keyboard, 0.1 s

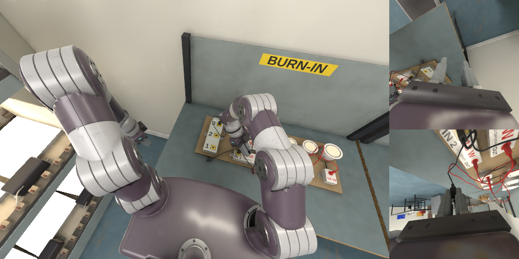R 269 720 326, 52 72 -46, 66 0 75, 13. L -231 631 348, 16 98 14, -65 0 76, 36. Base. Camera 895, 0 84 54, 100 0 0

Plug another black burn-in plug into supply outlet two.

R> x13 B 2 1 2.5
